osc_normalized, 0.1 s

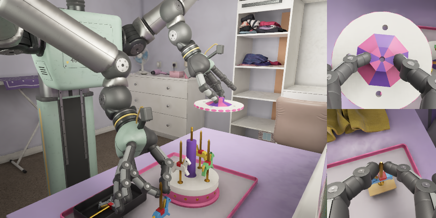R 653 -148 123, 78 -13 -61, -13 -99 5, 4, tips 0 -12 145, 23 78 145, 0 9 147, -23 78 145. L 549 204 242, 56 14 -81, 17 -98 -5, 26, tips 0 24 145, 23 -89 140, 0 -20 146, -23 -77 145. Camera 951 -429 373, -69 68 -23, 70 71 0

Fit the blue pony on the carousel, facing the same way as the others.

[0.000, 0.000, 0.000, 0.000, 0.000, 0.000, 0.92, 0.000, -0.007, 0.000, 0.000, 0.000, 0.000, 0.000, 0.011, 0.002, 0.000, 0.000, 0.000, 0.000, 0.000, 0.000, 0.000, 0.000, 0.000, 0.82, 0.000, 0.000, 0.000, 0.000, 0.000, 0.000, 0.000, 0.000, 0.000, 0.000, 0.000, 0.000]
